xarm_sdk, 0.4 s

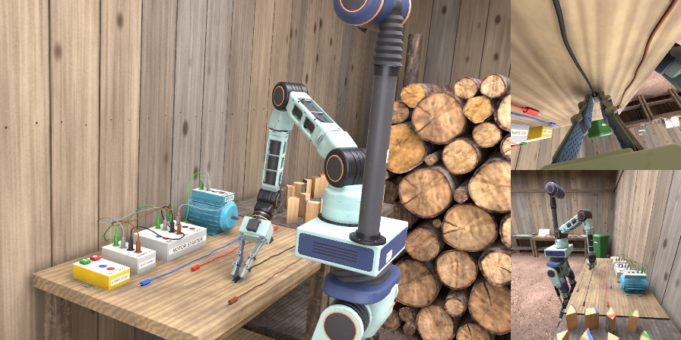R 346 20 24, -7 71 -71, -99 -12 -2, 16. Base. Camera -438 1335 646, 49 -85 -19, -86 -51 6
arm.set_servo_cartesian([345.5, 19.8, 23.9, -178.8, 45.1, -82.2])
arm.set_gripper_position(100)
base.move(0.0, 0.0, 0.0)

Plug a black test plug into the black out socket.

arm.set_servo_cartesian([345.3, 19.8, 24.0, -178.8, 45.1, -82.3])
arm.set_gripper_position(43)
base.move(0.1, 0.1, 0.0)
